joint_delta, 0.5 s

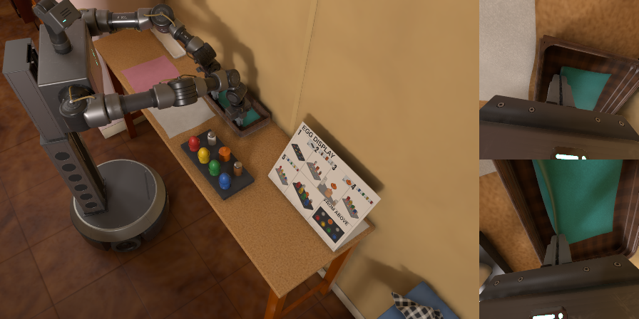R joints 92 0 -128 42 -59 26 30, 697 -146 28, 9 3 -100, 93 35 9, 2. L joints 94 -6 -122 59 -64 15 -92, 624 44 27, 9 3 -100, 93 35 9, 2. Torso joints 716. Camera 376 -1348 1486, 15 56 -82, 97 -25 1

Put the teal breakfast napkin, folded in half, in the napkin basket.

R494495505480487505484503 L498500499498501501499503
